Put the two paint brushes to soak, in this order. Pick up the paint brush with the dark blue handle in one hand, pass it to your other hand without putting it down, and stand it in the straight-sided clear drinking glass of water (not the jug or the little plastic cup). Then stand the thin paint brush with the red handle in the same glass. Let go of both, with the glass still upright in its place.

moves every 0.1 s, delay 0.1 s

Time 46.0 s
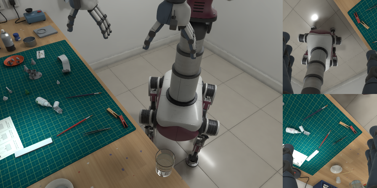C543 R453597441500600500598500478126t500425645i523574647m500574647r477574647e509484456 L524591399500600500402500522126t500576645i523426647m500426647r477426647e601514408

hold
Ri500503499r500503499
Ri500511495r500511495
Ri500517491r500517491
Ri500521487r500521487
Ri500516489r500516489
Ri500511492r500511492
Ri500507495r500507495
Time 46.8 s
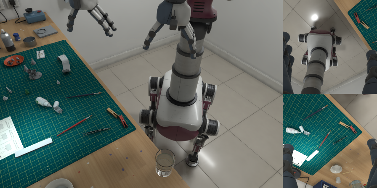C543 R453597441500600500598500478126t500424645i523597634m500574647r477597634e509484456 L524591399500600500402500521126t500576645i523426647m500426647r477426647e601514408

Ri500505496r500505496
hold
Li500498499r500498499
Ri500502498r500502498 Li500490495r500490495
Li500486493r500486493
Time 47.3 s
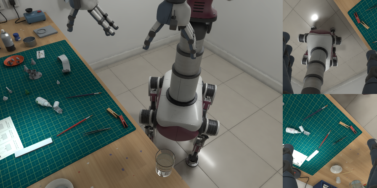C543 R453597441500600500598500478126t500424645i523600631m500574647r477600631e509484456 L524591399500600500402500521126t500576645i523425646m500426647r477425646e601514408

Li500480489r500480489
Li500485491r500485491
Li500487491r500487491
Li500491493r500491493
hold
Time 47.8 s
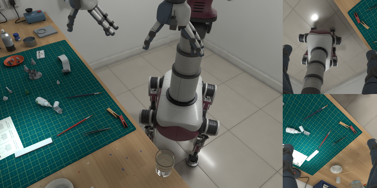C543 R453597441500600500598500478126t500424645i523601631m500574647r477601631e509484456 L524591399500600500402500521126t500576645i523401633m500426647r477401633e601514408

Rt500501500i500502498m500499500r500502498 Lt500499500m500501500
R499505500500502500500t500509500m500491500 Lt500491500m500509500
R497512501499505500500t500512500m500488500 Lt500488500m500512500
R494524502498512499500t500511499m500489499 Lt500489500m500511500
R491537503498521499500t500509499m500490499 Lt500491499m500511499
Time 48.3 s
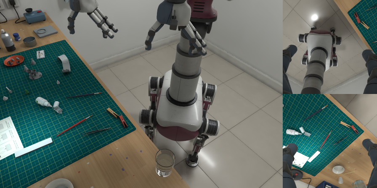C543 R452602442500600499595499470109t500435645i523600631m500562647r477600631e504486454 L524591399500600500402500521109t500565645i523398630m500438647r477398630e601514408

R489547504497526499500t500507500m500489500e457518484 Lt500493500m500511500
R489551504497528499500t500506500m500488500e448520489 Lt500494500m500511500
R488551505497529498500t500506500m500488499 Lt500494500m500512499
R488551505497529498500t500507500m500488495 Lt500493499m500512495
R489551504496528497500t500508500m500487489 Lt500492499m500512490
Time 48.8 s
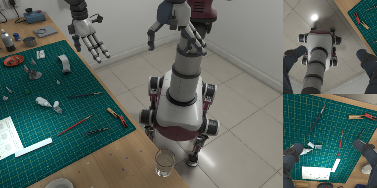C543 R446629444502600494568494427082t500444645i523600631m500544645r477600631e478498448 L524591399500600500402500521082t500556645i523398630m500456645r477398630e601514408

R489551504496527497500t500509500m500487486e427531519 Lt500492500m500513486
R489547504497524498500t500509498m500489489e437533520 Lt500491498m500511489
R491540504498519498500t500509494m500490494e459534508 Lt500491495m500511494
R493540502498516498500t500510491m500491498e478538493 Lt500490492m500510498
R492545501498515498500t500510489m500495500e487546483 Lt500490488m500506499
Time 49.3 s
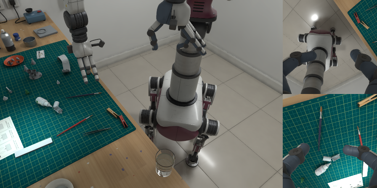C543 R441653446503599488534488407050t500458641i523600631m500526631r477600631e452517452 L524591399500600500402500521050t500542641i523398630m500474631r477398630e601514408

R491550502498512498500t500512488m500495500 Lt500488488m500506499
R491551502499508499500t500510492m500496500 Lt500490492
R494547502499505500500t500508496 Lt500492496m500503500
R498540501t500506499 Lt500494499
R499529500t500506500 Lt500495500
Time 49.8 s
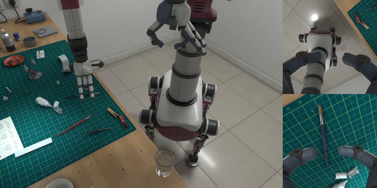C543 R437678447503599487520486403030t500472629i523600631m500520631r477600631e447543445 L524591399500600500402500521030t500528629i523398630m500480631r477398630e601514408

R500518500i500502498m500497499r500502498
R500509500t500508497i500499500m500489495r500499500 Lt500494498i500501500m500508496r500501500
Rt500501499i500502498m500497499r500502498 Lt500496500i500499499m500501500r500499499
Rt500506497i500501499m500492496r500501499 Lt500496499i500499499m500506498r500499499
R500500500t500500502i500505495m500506503r500505495 Lt500492497i500501501m500511495r500501501
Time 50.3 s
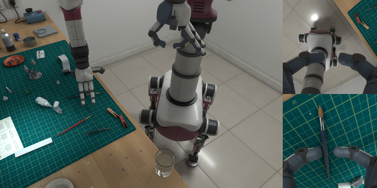C543 R437683447503599486520486403017t500479627i523598633m500513628r477598633e448548444 L524591399500600500402500521020t500522628i523400632m500484629r477400632e601514408

Ri500503498r500503498 Lt500499500i500496496m500497501r500496496
R500504502 Lt500501501i500496497m500493503r500496497
R500508504t500502500i500504496m500501501r500504496
R500511504t500503499m500497499
R499512503t500504498i500497502m500494497r500497502
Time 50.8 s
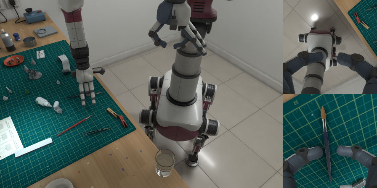C543 R437686448503599486520486403020t500480629i523601630m500518630r477601630e448551443 L524591399500600500402500521022t500521629i523398629m500481630r477398629e601514408

R499510502t500501500i500502499m500499500r500502499
R500507501
R500504500t500503501m500497502
hold
R500501499t500502502m500495500
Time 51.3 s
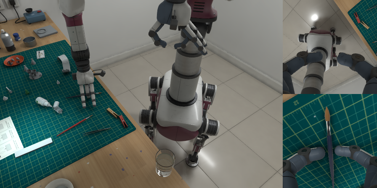C543 R437689449502599487520486403013t500484627i523603629m500514631r477603629e448554443 L524591399500600500402500521022t500521629i523397629m500481631r477397629e601514408

Rt500503502m500495500
R500501499m500495500
R500500499t500503501m500495500
Rt500503501m500495500
Rt500504501
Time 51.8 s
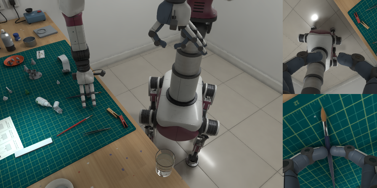C543 R437689449503599486520486403001t500488629i523603629m500507631r477603629e448554443 L524591399500600500402500521022t500521629i523397629m500481631r477397629e601514408

Rt500500499i500499501m500497498r500499501
Rt500501499i500495504m500495496r500495504
Rt500501498i500494505r500494505
Rt500503499i500494505m500494497r500494505
Ri500494505r500494505
R502498502t500504498i500494505m500493496r500494505 L498504500501501502500
